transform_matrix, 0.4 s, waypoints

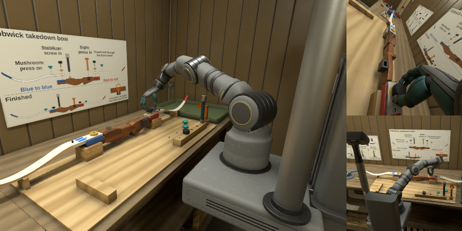R 586 -199 119, 1 0 -100, 61 80 0, 28, tips 13 17 105, 20 57 106, 5 57 106. Base. Camera -30 577 388, 50 -82 -29, -85 -53 3
matrix: -0.795 0.606 0.006 0.586 0.606 0.795 0.001 -0.199 -0.004 0.004 -1.000 0.119; gripper: 0.028; thumb: 0.013 0.017 0.105; index: 0.020 0.057 0.106; middle: 0.005 0.057 0.106
base: 0.000 0.000 0.000

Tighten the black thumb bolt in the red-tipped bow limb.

matrix: -0.777 0.629 -0.003 0.584 0.629 0.777 -0.002 -0.201 0.000 -0.004 -1.000 0.117; gripper: 0.009; thumb: 0.015 0.045 0.096; index: 0.018 0.044 0.101; middle: 0.004 0.043 0.099
